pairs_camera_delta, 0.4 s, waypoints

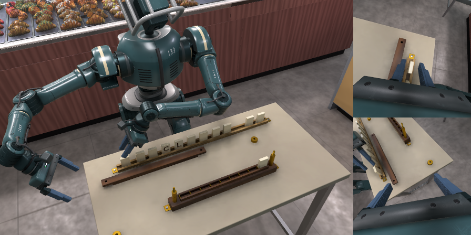R -349 216 963, 67 53 52, 4 68 -74, 110. L -213 134 1166, -52 76 39, -38 -62 69, 34. Base. Camera 1834, -3 -74 -67

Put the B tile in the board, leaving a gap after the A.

R: position x=+0 y=+0 z=+0 | L: position x=-3 y=+33 z=+32 rotation rx=-0.3 ry=-0.1 rz=+0.8 | base forward=+0 left=+0 turn_left=+0.0
